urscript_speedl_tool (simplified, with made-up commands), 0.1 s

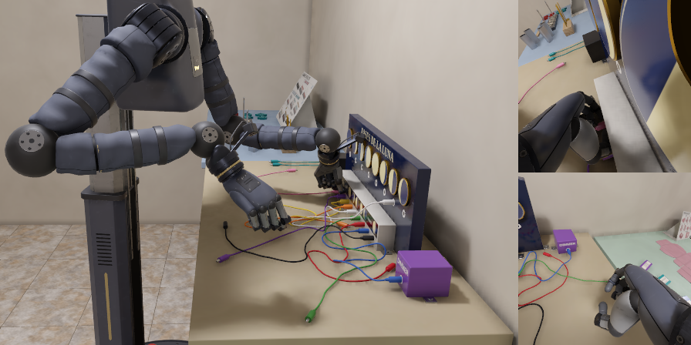R 34 420 977, 24 94 24, 72 0 -70, 10, tips 17 29 107, 18 65 107, 7 43 74, -10 40 66, -21 39 59. L 267 545 1551, 31 94 -9, 16 -15 -98, 10, tips 17 -29 106, 17 -65 108, 6 -44 73, -10 -41 64, -22 -40 57. Base. Camera 558, 1 30 96, 100 -2 0

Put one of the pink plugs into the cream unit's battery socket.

right: speedl(in_tool([0.000, 0.000, 0.000, 0.00, 0.00, 0.00]), a=5)
right: rq_move(229)
right: set_thumb([0.000, 0.000, 0.000])
right: set_index([0.000, 0.000, 0.000])
right: set_middle([0.000, 0.000, 0.000])
right: set_ring([0.000, 0.000, 0.000])
right: set_little([0.000, 0.000, 0.000])
left: speedl(in_tool([-0.008, 0.002, -0.055, 0.00, 0.00, 0.00]), a=5)
left: rq_move(228)
left: set_thumb([0.000, 0.000, 0.000])
left: set_index([0.000, 0.000, 0.000])
left: set_middle([0.000, 0.000, 0.000])
left: set_ring([0.000, 0.000, 0.010])
left: set_little([0.000, 0.000, 0.000])
set_base([0.000, 0.000, 0.00])
